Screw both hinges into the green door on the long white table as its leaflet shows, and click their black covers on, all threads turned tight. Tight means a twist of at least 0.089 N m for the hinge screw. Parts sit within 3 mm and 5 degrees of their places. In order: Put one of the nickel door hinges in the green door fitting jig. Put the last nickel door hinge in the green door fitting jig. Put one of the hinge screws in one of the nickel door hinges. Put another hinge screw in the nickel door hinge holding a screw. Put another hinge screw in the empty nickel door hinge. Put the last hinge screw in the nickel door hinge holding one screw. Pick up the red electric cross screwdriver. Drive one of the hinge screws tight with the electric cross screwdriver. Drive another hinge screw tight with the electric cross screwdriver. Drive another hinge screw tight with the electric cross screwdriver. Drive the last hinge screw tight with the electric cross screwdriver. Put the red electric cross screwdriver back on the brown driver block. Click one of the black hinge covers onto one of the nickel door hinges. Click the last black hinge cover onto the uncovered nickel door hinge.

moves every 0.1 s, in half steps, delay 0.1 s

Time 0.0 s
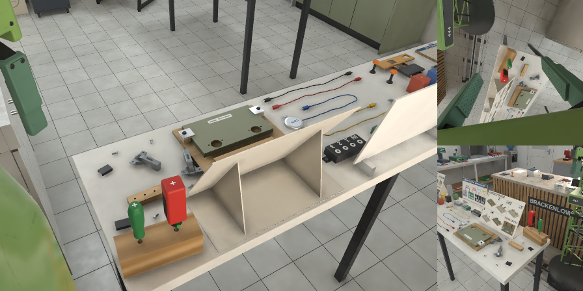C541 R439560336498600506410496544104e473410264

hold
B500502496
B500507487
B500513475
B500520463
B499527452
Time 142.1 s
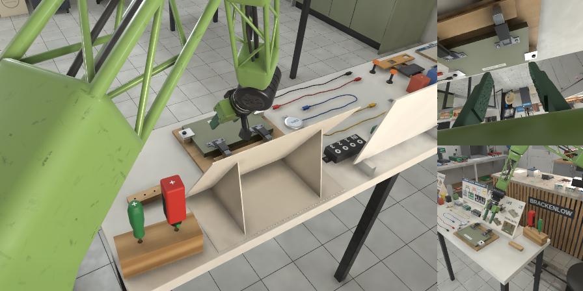C541 R508657460471582549414500449061e503505375

done
